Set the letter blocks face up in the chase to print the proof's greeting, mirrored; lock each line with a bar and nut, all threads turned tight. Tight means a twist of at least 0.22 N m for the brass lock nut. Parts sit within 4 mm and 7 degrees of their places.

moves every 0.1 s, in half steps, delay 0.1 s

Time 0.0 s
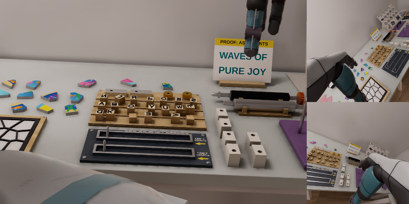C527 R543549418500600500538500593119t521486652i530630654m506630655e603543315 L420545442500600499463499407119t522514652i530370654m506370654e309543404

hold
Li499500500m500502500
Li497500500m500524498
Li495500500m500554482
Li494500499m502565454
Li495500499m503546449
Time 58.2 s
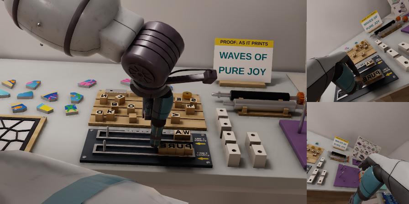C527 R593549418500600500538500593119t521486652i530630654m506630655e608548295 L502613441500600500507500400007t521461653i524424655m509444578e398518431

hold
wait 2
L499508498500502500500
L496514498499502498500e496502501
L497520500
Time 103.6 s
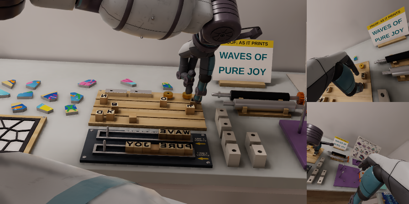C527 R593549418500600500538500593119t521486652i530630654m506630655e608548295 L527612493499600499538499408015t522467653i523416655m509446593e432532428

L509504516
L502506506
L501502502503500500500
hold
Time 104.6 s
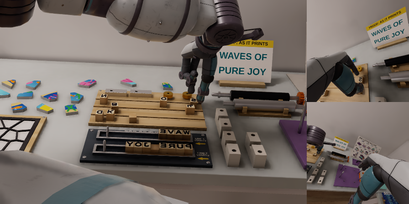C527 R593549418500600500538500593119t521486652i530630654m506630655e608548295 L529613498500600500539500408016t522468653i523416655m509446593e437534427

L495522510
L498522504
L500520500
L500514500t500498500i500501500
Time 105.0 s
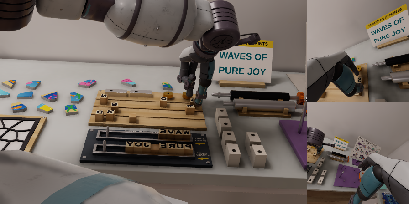C527 R593549418500600500538500593119t521486652i530630654m506630655e608548295 L529617499500600500538500408016t522468653i523416655m509446593e436537427

L500508500t499495500i500504500
L500504500
Lt500496500i501504500
Lt500496500i500504500
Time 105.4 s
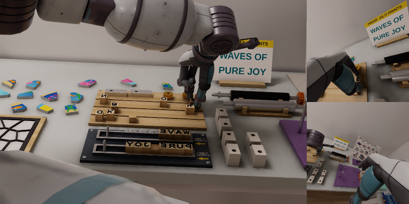C527 R593549418500600500538500593119t521486652i530630654m506630655e608548295 L529619499500600500538500408011t521464653i523419655m509446593e436538427

Lt500496500i500504500
Lt500499500i500501500
Lt501495498i501505498m500500498
Lt501491497i501510497m500501496
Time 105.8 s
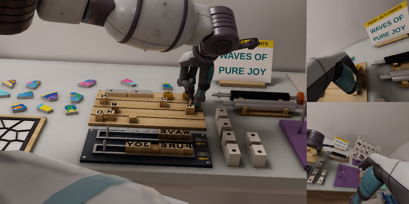C527 R593549418500600500538500593119t521486652i530630654m506630655e608548295 L529619499500600501538500408008t521462654i523421655m509446593e436538427

Lt501489497i502511497
Lm500500496
Lm500500496
Lm500500496
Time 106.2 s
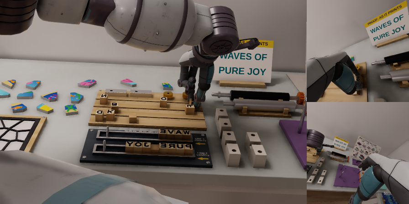C527 R593549418500600500538500593119t521486652i530630654m506630655e608548295 L529619499500600500538500408006t522461653i524423654m509447588e436538427

Lm500500496
L500498500
L500488500m500500496
L499474498497500500500
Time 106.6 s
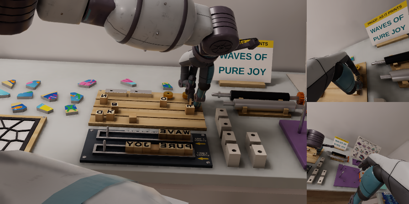C527 R593549418500600500538500593119t521486652i530630654m506630655e608548295 L529619499500600500538500408006t522461653i524423654m509446584e436538427

L494456490
L485450476500502500500m500499498
Re500498500 L467462449500506500500e444448511
L451484424500508500500e428448514
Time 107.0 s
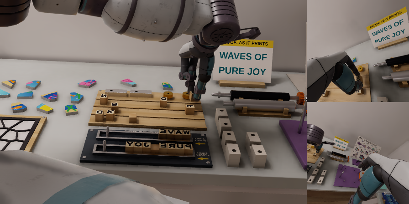C527 R594549418500600500538500593119t521486652i530630654m506630655e608548295 L528612497500600500538500408006t522461653i524423654m509446580e433533428

L442496410498510501500m500499499e417454513
L442502408498510501500e421468512
L443500409498510501500e426470508
L446502409497512500500e430470505
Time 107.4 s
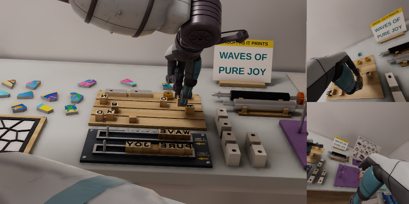C527 R593549418500600500538500593119t521486652i530630654m506630655e608548295 L517610480500600501532501405006t522461653i524423654m509445579e417524430

L450502417497510500500e442476503
L453506427497508503500e452484502
L462510440497506503500e464492502
L471514454e473498502
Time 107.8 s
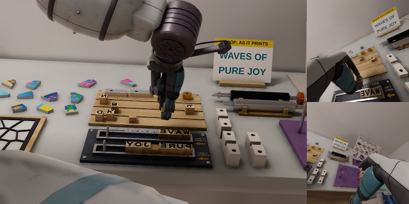C527 R593549418500600500538500593119t521486652i530630654m506630655e608548295 L508610465501600501526501403007t522461653i524423654m509445578e404519431

L481514469e487498500
L489510481
L495506491
L499502496
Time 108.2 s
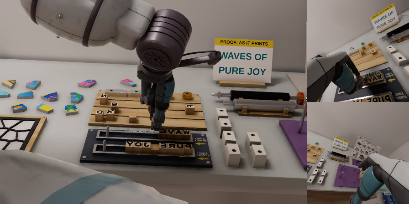C527 R593549418500600500538500593119t521486652i530630654m506630655e608548295 L502612456500600500524500403007t522461653i524423654m509445578e400518431

hold
L500500500
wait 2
L498508501500496500500
L497516503500492500500
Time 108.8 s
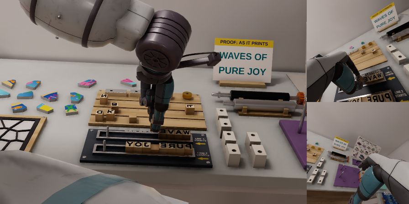C527 R593549418500600500538500593119t521486652i530630654m506630655e608548295 L502612455500600500524500403007t522461653i524423654m509445578e400518431

L498522501
L500522500
L502520499
L503516500
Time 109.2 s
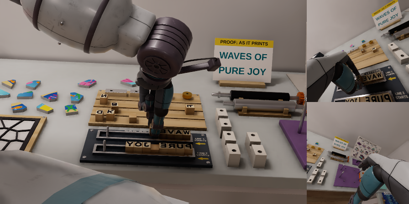C527 R593549418500600500538500593119t521486652i530630654m506630655e608548295 L502616456500600499527499404007t522461653i524423654m509445578e402520432

L504512499
L504508499502498499500
L503504500
hold
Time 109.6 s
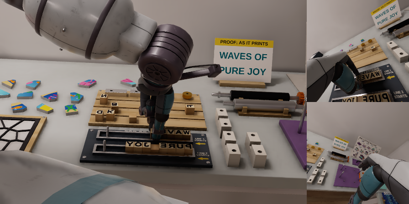C527 R593549418500600500538500593119t521486652i530630654m506630655e608548295 L503619455500600500528500404007t522461653i524423654m509445578e403522432

hold
Lt501495499i501505499
Lt499500500i500501500
Lt500501500i500499500
hold
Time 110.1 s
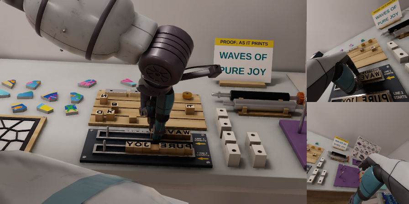C527 R593549418500600500538500593119t521486652i530630654m506630655e608548295 L503619456501600500528500404008t521462653i524422655m509445578e403522432

Lt500501500i500499500
Li500499500
Lt500503500i499497500
hold
Lm500501502
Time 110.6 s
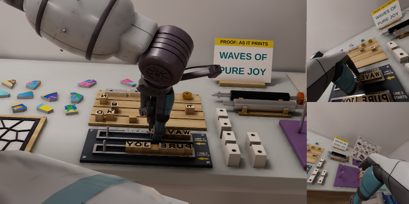C527 R593549418500600500538500593119t521486652i530630654m506630655e608548295 L503619456501600500528500404012t521465653i523419655m509445578e403522432

Lt501502500i500499500m500501507
L500494500i500499500m500501510
L500480500500500503500t500501500i500499500m500501509
L493468511500504503500m500500506e488478495
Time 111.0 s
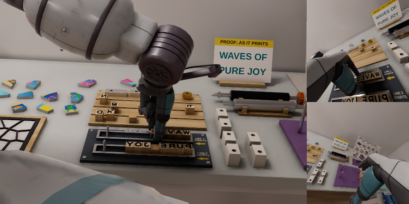C527 R593549418500600500538500593119t521486652i530630654m506630655e608548295 L503618456500600500528500404014t522467653i523417655m509446587e403522432

L479462528500508500500e466474495
L464468550500514500500t500498500i500502500m499499503e443482499
L453484564500518500500t500495499i500505499m499499500e430496502
L452500567500518500500t500499500i500501500m500500501e432506503
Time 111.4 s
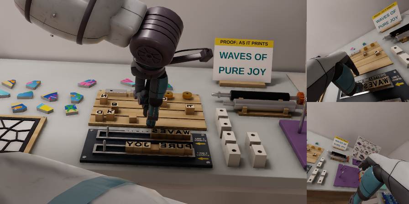C527 R594549418500600500538500593119t521486652i530630654m506630655e608548295 L498612462499600500521500402013t521466653i523418655m508446592e397518431

L460510558500514500500m500500501e444510503
L473510542500508500500
L482508526500504500500
L492506512
